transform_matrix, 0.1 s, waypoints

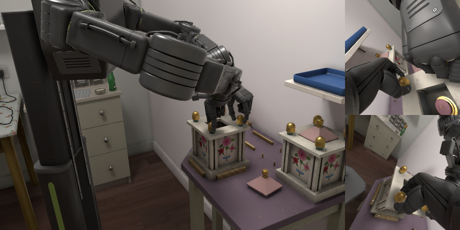R 395 -42 177, 0 0 -100, -17 99 0, 18, tips 12 18 104, 13 61 105, 6 36 62, -9 34 55, -18 33 49. L 483 6 176, 0 0 -100, -72 69 0, 13, tips 14 -23 103, 12 -60 105, 5 -36 59, -8 -33 53, -18 -33 48. Base. Camera 352 -877 555, -8 92 -37, 100 6 -6
right matrix: -0.985 -0.171 -0.002 0.395 -0.171 0.985 -0.004 -0.042 0.002 -0.004 -1.000 0.177; gripper: 0.018; thumb: 0.012 0.018 0.104; index: 0.013 0.061 0.105; middle: 0.006 0.036 0.062; ring: -0.009 0.034 0.055; little: -0.018 0.033 0.049
left matrix: -0.694 -0.720 -0.001 0.483 -0.720 0.694 -0.004 0.006 0.004 -0.002 -1.000 0.176; gripper: 0.013; thumb: 0.014 -0.023 0.103; index: 0.012 -0.060 0.105; middle: 0.005 -0.036 0.059; ring: -0.008 -0.033 0.053; little: -0.018 -0.033 0.048
base: 0.000 0.000 0.000

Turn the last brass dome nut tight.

right matrix: -0.861 -0.509 -0.008 0.395 -0.509 0.860 0.015 -0.040 -0.001 0.016 -1.000 0.178; gripper: 0.017; thumb: 0.011 0.018 0.104; index: 0.013 0.060 0.105; middle: 0.006 0.036 0.061; ring: -0.008 0.034 0.055
left matrix: -0.381 -0.924 0.019 0.485 -0.924 0.381 -0.009 0.005 0.002 -0.021 -1.000 0.178; gripper: 0.017; thumb: 0.014 -0.019 0.104; middle: 0.005 -0.036 0.060; ring: -0.008 -0.033 0.054; little: -0.017 -0.033 0.047
base: 0.000 0.001 0.000
